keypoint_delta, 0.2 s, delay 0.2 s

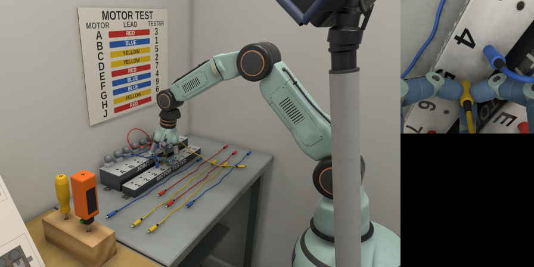R -120 547 1077, -11 99 6, -85 -12 51, 7, tips 0 -13 131, 9 6 131, -9 6 131. Base. Camera 587, 1 37 93, 100 -3 0

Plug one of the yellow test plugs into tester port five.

R504475498518503490484498509t500492502i511506502m491504501 B500500500
